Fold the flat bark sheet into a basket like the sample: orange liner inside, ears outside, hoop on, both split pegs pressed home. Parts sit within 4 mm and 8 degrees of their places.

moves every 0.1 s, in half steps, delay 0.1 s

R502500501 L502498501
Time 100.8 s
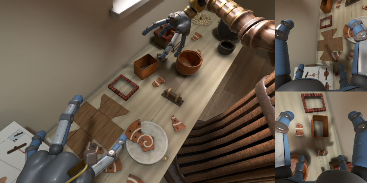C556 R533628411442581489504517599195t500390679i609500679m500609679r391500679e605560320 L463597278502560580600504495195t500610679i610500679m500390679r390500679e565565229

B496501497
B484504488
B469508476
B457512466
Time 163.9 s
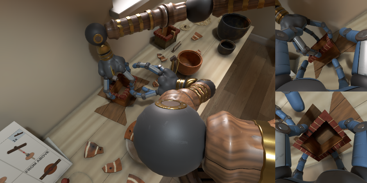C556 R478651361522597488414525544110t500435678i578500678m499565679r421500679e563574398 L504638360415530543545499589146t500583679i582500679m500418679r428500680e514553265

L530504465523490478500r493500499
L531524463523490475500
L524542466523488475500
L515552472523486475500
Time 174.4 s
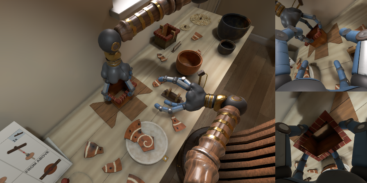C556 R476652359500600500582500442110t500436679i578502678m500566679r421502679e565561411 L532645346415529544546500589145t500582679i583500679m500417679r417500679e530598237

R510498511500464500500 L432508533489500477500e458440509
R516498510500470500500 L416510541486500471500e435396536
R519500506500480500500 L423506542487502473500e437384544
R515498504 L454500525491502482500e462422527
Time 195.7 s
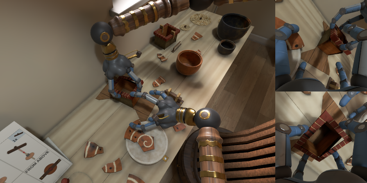C556 R485649359523596486451499413110t500437679i578503678m500567678r422504678e565567407 L506653328425550543456413524170t500595679i595500679m500405679r405500679e549607195

L490502507
L483500511
L485500510m500496499
L489500505
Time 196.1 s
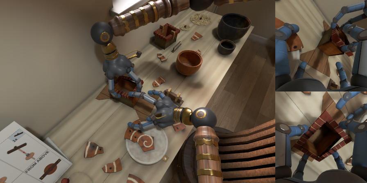C556 R485649359523596486451499413110t500437679i578503678m500567678r421504678e565567407 L504654330425551543456414525168t500595679i595500679m501407679r405500679e547606197

Ri454510491m499453485 L493500504
L495496503m499499501
L495494503503500505500e506506499
L496492502m499501501
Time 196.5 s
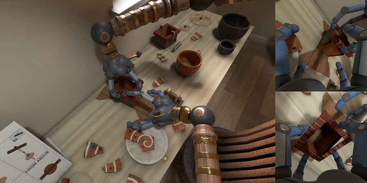C556 R485649359523596486451499413110t500437679i578503678m500567678r421503678e565567407 L503654330426552543455415526172t500595679i595500679m501403678r405500679e546606197

L498488501504500507500m499503501
L502484499504500509500m499504501
L506480499504502513500m499507502
L511478504503504521500m499508502
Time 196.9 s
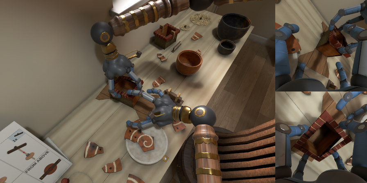C556 R485649359523596486451499413110t500437679i578503678m500567678r421503678e565567407 L503651330425550543457413525176t500595679i595500679m500399678r405500679e547606197

L514476506500506527500m499510502
L517472512496510533500m499511502
L514474515493512532500m500513503
Rm498453485r545509492 L508480516494512528500m500513503
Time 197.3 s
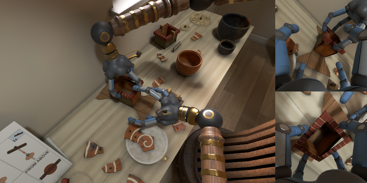C556 R485649359523596486450499413110t500437679i578503678m500567678r421503678e565567407 L507646331420538547473408529175t500595679i595500679m500400678r405500679e546605197

L503484516494512523500m500513503
L503486514495510522500m499512502
L500490513498508519500
L497496508m497505501
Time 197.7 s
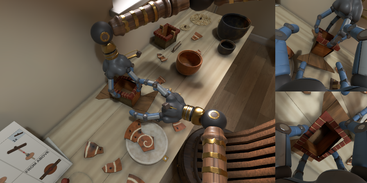C556 R485649359523596486450499413110t500437679i578503678m499567678r421503678e565567407 L509642334419530550489408537166t500595679i595500679m502409679r405500679e542602199

Lm496500501
Lm495497501
Lm497495500
Lm497493500
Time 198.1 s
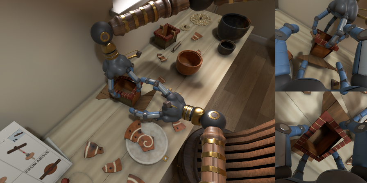C556 R484649359523596486450499413110t500437679i578503678m499567678r421503678e565567407 L509642335419528552493408538161t500595679i595500679m501414680r405500679e542602199

Lm497492500
Lm497492499
Lm497492499
hold
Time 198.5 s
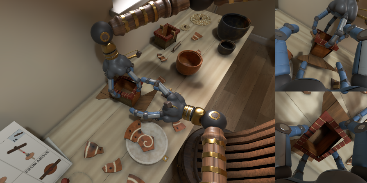C556 R485649359523596486450499413110t500437679i578503678m499567678r421503678e565567407 L509641334419528552493408538166t500595679i595500679m500408680r405500679e542602199

Lm499496500
L495500503504502505500
hold
hold
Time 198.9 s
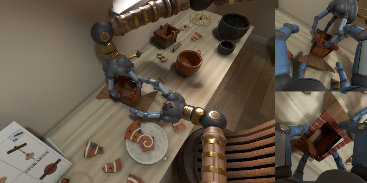C556 R485649359523596486450499413110t500437679i578503678m499567678r421503678e565567407 L510642335419528552492408538173t500595679i595500679m498402678r405500679e542602199

L497498508499504512500m501501500
L502494513495508518500m501502501e493496508
L503494514494510521500e491494509
L503496514493510521500m501502501
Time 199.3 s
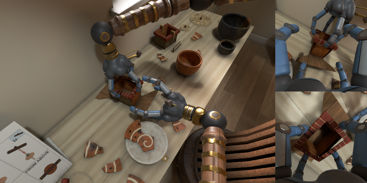C556 R485649359523596486450499413110t500437679i578503678m499567678r421503678e565567407 L510641336419526553497409541172t500595679i595500679m499403678r405500679e541601200

L502498513492510520500
L502500513492510520500
Rm500453485 L503502512492510520500m500498500
L506502513491510518500
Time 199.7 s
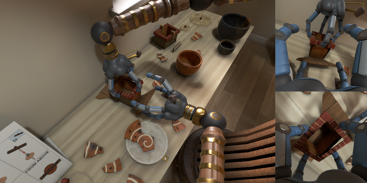C556 R485649359523596486450499413110t500437679i578503678m499567678r421503678e565567407 L511640338420521556511413549167t500595679i595500679m500408679r405500679e538599203

L513506514484512521500m500498500
L517510516479510526500
L518514518475506526500m500499499
L516518519475502526500
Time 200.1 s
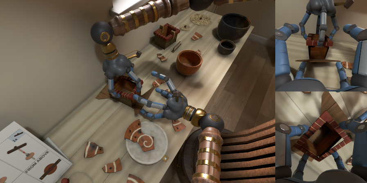C556 R484649359523596486450499413110t500437679i578503678m499567678r421503678e565567407 L513642341422516560528423557171t500595679i595500679m500404679r405500679e534596208

L512518521476494523500
L507518523478484520500m500501500
L500514522485476514500m500502500
L494508519492472511500
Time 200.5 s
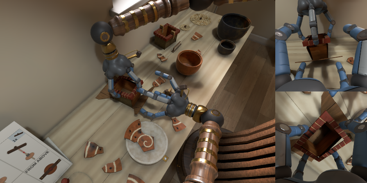C556 R484649359523596486450499413110t500437679i578503678m499567678r421503678e565567407 L515646346417513554537441572172t500595679i595500679m500403678r405500679e534600220

L490504516497468508500m500502501
R506508499 L488500512500466504500m500502501e550554560
R506506499 L495494503504470505500
R506504499 L500492491512482505500
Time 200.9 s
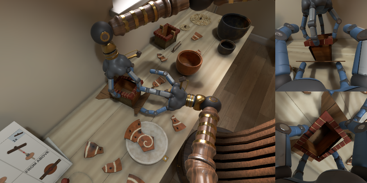C556 R485649360523596486450499413110t500437679i578503678m499567678r421503678e565567407 L513647349406509532522446581170t500595679i595500679m500405679r405500679e543612234

R505502497 L496496482521500501500m501500500
R505500496 L489502481524516495500m500499500
R505498496 L480502483523526493500r502501500
R505498497 L479498488517528494500
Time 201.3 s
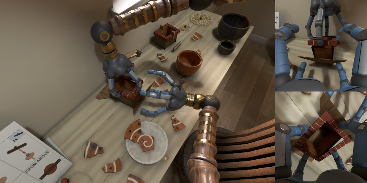C556 R485649360523596486450499413110t500437679i578503678m499567679r421503678e565567407 L511646346405506531520436574169t500595679i595500679m500406679r404499679e544613231

L488496493509518496500
hold
hold
R504498500 Lr501501501
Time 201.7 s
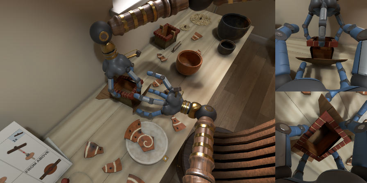C556 R485649360524596486450500413110t500437679i578503678m499567679r421503678e565567407 L509646345410506544527429565170t500595679i595500679m500405679r405500678e539607222

hold
Rr547509491
hold
Lt500501500i501500500m500499500
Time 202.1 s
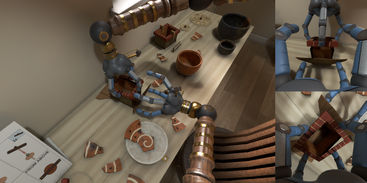C556 R485648360525596486450500413110t500437679i578503678m499567679r421503678e565567407 L509646345410506544527429565170t500595679i595500679m500405679r405500679e539607222

Rr546509492 L500498500502504504500t500507500i507500500m500493500r494500500
L496498500504512509500t500511500i512500500m500488500r486500500
L496498500504512509500t500509501i513500500m500487500r482500499
Rr547509491 L500494500t500508500r485500498
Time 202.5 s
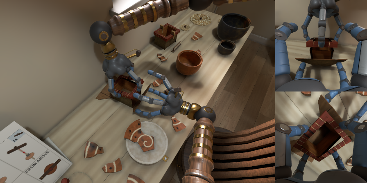C556 R485648360525596486450500413110t500437679i578503678m499567679r421503679e565567407 L508646345412502547532429563183t500602679i602500679m500398679r399500679e538605221

L502490499501502502500r495500499
L502488499r503500501
L502490499
hold
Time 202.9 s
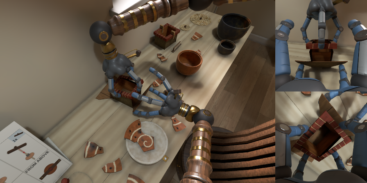C556 R485648360525596486450500413110t500437679i578503678m499567679r421503679e565567407 L508644346413500550535429561195t500610679i610500679m500389679r387500678e537604220

Lr503500500
hold
hold
L495500504t500498500i498500500m500502500r503500500
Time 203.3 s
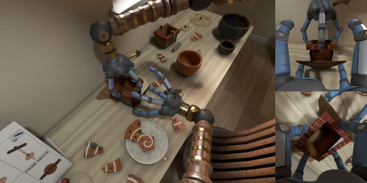C556 R485648360525596486450500413110t500437679i578503678m499567679r421503679e565567407 L508644345413500550535429561195t500610679i610500679m500390679r390500679e536604220

L488498508t500493500i493500500m500508500r508500501
L481498511t500488500i489500500m500512500r512500501
L478500513t500489500i489500499m500511500r512500500
L476506514t500492500i490500500m500511500r511500500
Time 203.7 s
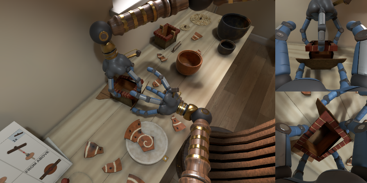C556 R485648360525596486450500413110t500437679i578503678m499567679r421503679e565567407 L505644347413500550535429561185t500602679i603500680m500397679r397500679e536603221

L474510515t500495500i489500500m500511500r511500500
L478508513t500496500i489500500m500511500r512499500
R504500498 L478504511t500494500i489500500m499512500r512498500
L482500509t500493499i496500499m499505500r506498500
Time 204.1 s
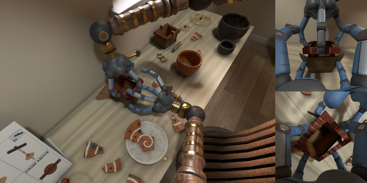C556 R485648360525596486451500413110t500437679i578503678m499567679r421503678e565567407 L500646350413500550535429562164t500593679i589500679m501409679r409502679e535603224

Rr546509491 L486498507t500492500i496500500m499500501r501499501
L488498503t500498500i499500500m499503501r503499501
L492500502t500501501i492500500m499512501r512499501
L494502501
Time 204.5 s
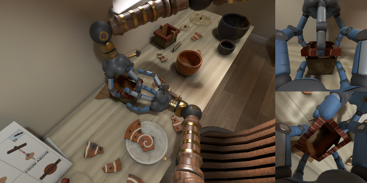C556 R485648360524596486451500413110t500437679i578503678m499567679r421503678e565567407 L497646352413501550535429562155t500585679i583500679m501411679r411502678e535602225

L495502503i493500501
L496500502t500499501i495500501m499509501r509498501
L496500502t500492500i490500500m499514500r514498500
L496502502t500490500i489500499m499515500r515498500
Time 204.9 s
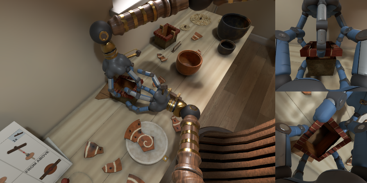C556 R485648360524596486451500413110t500437679i578503678m499567679r421503678e565567407 L496647353413501550535429562149t500587680i575500679m501419679r419502679e535603226

L496504502t500497499i509500499m499499500r498498500
Lm497497500
Lm496496500r495495500
Lm496497500r497496500
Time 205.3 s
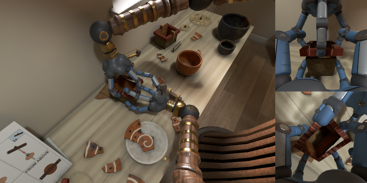C556 R485648360524596486451500413110t500437679i578503678m499567679r421503678e565567407 L495648353413500550535429562142t500581679i576500679m502419679r419503679e535603226

Lr498496500
hold
Lr500497500
R505502497502500499500 Lm498501500
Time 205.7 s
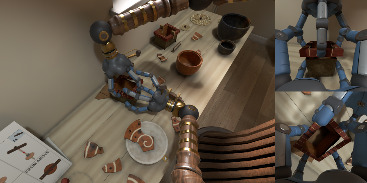C556 R485648360524596486451500413110t500437679i578503678m499567679r421503678e565567407 L495648353413500550535429561146t500582679i581500679m500416679r416500679e535603227

R505504497504500505500 Lr501498500
R507508496507500510500 Lm497502499r502498500
R507510496510500515500
R507510496511500519500 Lr503498500
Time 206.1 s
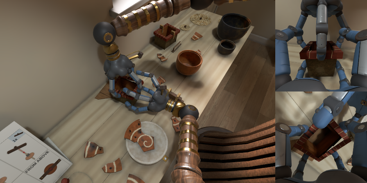C556 R485649360518598490450500413110t500437679i578503678m499567679r421503678e566567409 L495648353413500550535429561145t500582679i581500679m500417679r416500679e535603227

R507510496511500519500 Lm498502500
R506508495511500517500
R505508496510500515500i455509491m501453485r547509491e507500510 Lr503498500
R505504496505500511500e504498507
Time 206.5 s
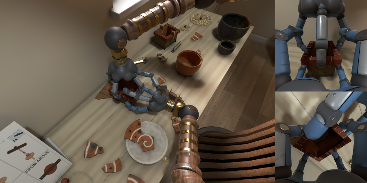C556 R486652359504600498450500413110t500437679i578503678m499567679r421503678e571569415 L495648353413500550536430561145t500582679i581500679m500417678r417500679e535603227

R504500498 Lm498503500
Lr504499500
R502498499500500500500 Lm498503501
hold
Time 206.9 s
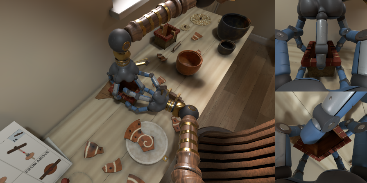C556 R486653359500600500450500413110t500437679i578503678m500567679r421503679e572569416 L495648353413500550536430561145t500582679i581500679m500417678r417500679e535603226

L512498492t500505499i505500500m499498501r499499500
L536498478502500499500t500510500i511500501m499491501r492498501
L558496467497500499500t500512500i512500500m499486500r487498500
R502498499501502502500 L567488469487500500500i509500500m499487499r488500500
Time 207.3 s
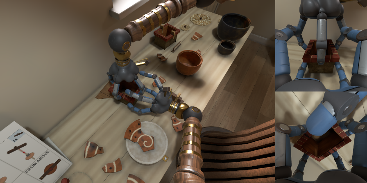C556 R486653359500600500450500413110t500437679i578503678m500567679r421503679e572569417 L500648350413500550535429561157t500589679i589500679m499412680r413499679e536604225

R502498499501504502500 L568484476479500499500m501495499r494501500
R502498499500504500500 L565486473480502501500
R502498499500504500500 L563490469483506502500m501502500
L561490466484506503500r501501500
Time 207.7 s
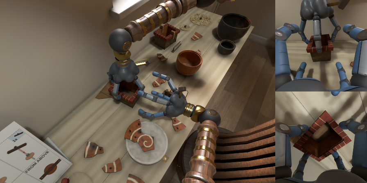C556 R486653359500600500448500414110t500437679i578503678m500567679r421503679e572569417 L515646344414508551536438570170t500595679i595500679m500405679r404499679e535603220

R503498496500508500500 L561490470482506504500
R503498492500522500500 L557488481475504503500
R503498487500534500500 L545486496469504504500e491492513
R502498486500538500500 L523486515467504505500e487488524
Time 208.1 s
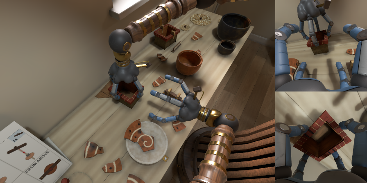C556 R486653358500600500438500421110t500437679i578503678m500567679r421503679e572570416 L527644339417515553541452577170t500595679i595500679m500405679r405500679e534600219

R502498486500538500500 L504488527468506507500e483484533
R503498488500538500500 L499492525468506507500
R505498487500536500500 L503496519470506508500
R505498487500536500500e497506488 L504496518470508508500
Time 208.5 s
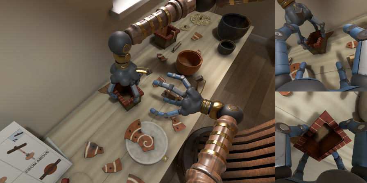C556 R486653355500600500418500443110t500437679i578503678m500567679r421503679e572572414 L529642344418524552546475585170t500595679i595500679m500405679r405500679e530597225

R503498488500538500500e494506487 L503496516470508508500
R499498489500538500500e493508486 L503496516474508511500
R498498492500536500500e495512485 L506498513478508509500
R496498493501536502500e493508486
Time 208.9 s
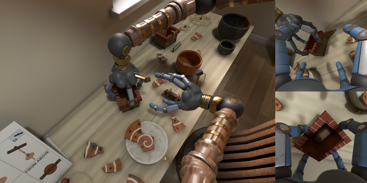C556 R486652353500600500405500468110t500437679i578503678m500567679r421503679e571574412 L529642347419529551553496585170t500595679i595500679m500405679r405500679e526592232

R495498494501536502500 L503498501
R493498495500536500500
R492498497500538500500
R491498500500538500500
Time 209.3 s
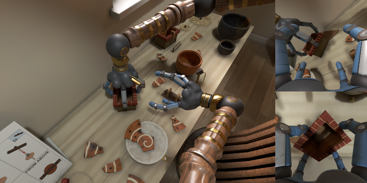C556 R484653352500600500400500496110t500437679i578503678m500567679r421503679e571576410 L530642348419530551554499584170t500595679i595500679m500405679r405500679e525591234

R492498502500538500500
R492498502501536502500e494502487
R491498500501536502500e492500488
R491498500500538500500e493502486
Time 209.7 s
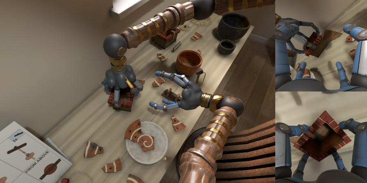C556 R482652352500600500403500525110t500437679i578503678m500567679r421503679e570577408 L530642348419530551554499584170t500595679i595500679m500405679r405500679e525591234

R494498501500532500500
hold
hold
R502498499
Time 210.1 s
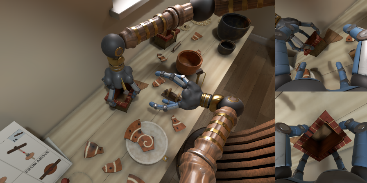C556 R480653352500600500409500542110t500437679i578503678m500567679r421503679e570578406 L530642348419530551554499584170t500595679i595500679m500405679r405500679e525591234

hold
R502498499500508500500
R497498499500522500500
R496498500500532500500
R496498502500538500500
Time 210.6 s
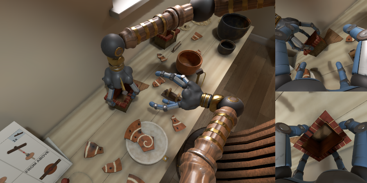C556 R480653352500600500413500549110t500437679i578503678m500567679r421503679e570579406 L530642348419530551554499584170t500595679i595500679m500405679r405500679e525591234

R496498502501538502500
R498498501501538502500e494502492
R498498501500536500500
R496498502500536500500
